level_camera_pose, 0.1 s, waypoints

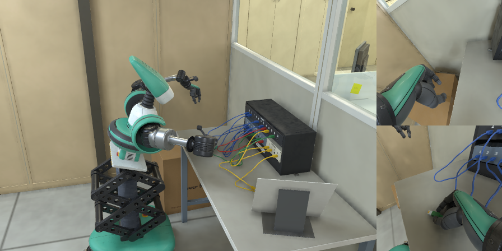R 87 999 1889, -49 77 42, 62 -3 78, 3, tips 15 34 125, 15 61 126, 6 43 75, -10 41 67, -21 39 60. L 61 814 2211, 18 98 -13, -58 0 -82, 14, tips 15 -27 124, 15 -68 126, 6 -43 74, -10 -40 66, -21 -39 59. Base. Camera 1776, 0 41 91, 100 0 0
R522750722451577542562497578003t500500500i500500500m500500500r500500500l500500500 L515704803518598487442500418014t500500500i500500500m500500500r500500500l500500500 B500500500

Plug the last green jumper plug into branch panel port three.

R521751722451577542562497578000t500504500i501496500r500499499l500499499 L515703803518597487442500419013
